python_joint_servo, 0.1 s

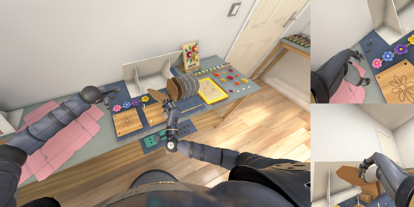R joints 13 31 -68 100 87 79 -31, 495 -113 173, 96 25 -12, 24 -54 80, 0, tips 15 39 124, 23 54 125, 6 54 125, -10 42 56, -22 42 51. L joints 43 42 -55 108 24 -84 67, 557 213 142, 0 0 -100, -96 -26 0, 67, tips 15 -6 124, 24 -87 125, 6 -88 125, -10 -40 66, -21 -39 60. Torso joints 776. Base. Head -8 53. Camera 123 -10 679, 59 -8 -80, -13 -99 0
right.servo_j([0.228, 0.541, -1.182, 1.744, 1.526, 1.371, -0.541])
right.gripper.move(0.000)
right.move_thumb(0.015, 0.039, 0.124)
right.move_index(0.023, 0.054, 0.125)
right.move_middle(0.006, 0.054, 0.125)
right.move_ring(-0.010, 0.042, 0.056)
right.move_little(-0.022, 0.042, 0.051)
left.servo_j([0.754, 0.742, -0.966, 1.893, 0.425, -1.471, 1.174])
left.gripper.move(0.067)
left.move_thumb(0.015, -0.006, 0.124)
left.move_index(0.024, -0.087, 0.125)
left.move_middle(0.006, -0.088, 0.125)
left.move_ring(-0.010, -0.040, 0.066)
left.move_little(-0.021, -0.039, 0.060)
torso.move(0.776)
base.move(0.000, 0.000, 0.000)
head.move(-0.134, 0.931)

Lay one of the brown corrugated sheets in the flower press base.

right.servo_j([0.243, 0.593, -1.248, 1.731, 1.437, 1.302, -0.684])
right.move_thumb(0.016, 0.052, 0.120)
right.move_index(0.022, 0.046, 0.122)
right.move_middle(0.005, 0.048, 0.122)
right.move_ring(-0.011, 0.043, 0.056)
right.move_little(-0.021, 0.041, 0.052)
left.servo_j([0.753, 0.742, -0.966, 1.892, 0.423, -1.469, 1.174])
left.move_ring(-0.010, -0.041, 0.066)
left.move_little(-0.021, -0.040, 0.061)
head.move(-0.131, 0.931)
